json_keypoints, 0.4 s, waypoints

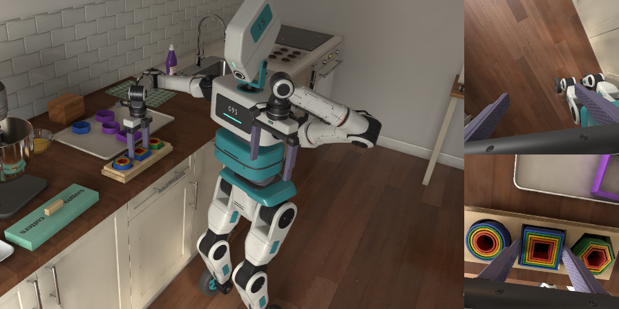R 361 -318 51, 0 0 -100, -94 -34 0, 81. L 320 360 311, 0 0 -100, 0 -100 0, 128. Base. Camera 1234 1130 1017, -61 -62 -50, -74 66 8
{"right": {"points": [361.4, -318.3, 171.1, 408.5, -300.8, 51.1, 313.9, -335.6, 51.2]}, "left": {"points": [320.1, 360.4, 430.6, 320.2, 286.4, 310.5, 320.2, 434.4, 310.6]}, "base": [0.0, 0.0, 0.000]}

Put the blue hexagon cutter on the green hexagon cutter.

{"right": {"points": [364.6, -333.4, 199.7, 411.6, -315.7, 79.7, 317.0, -350.5, 79.8]}, "left": {"points": [320.0, 360.5, 430.6, 320.1, 286.5, 310.6, 320.1, 434.5, 310.6]}}
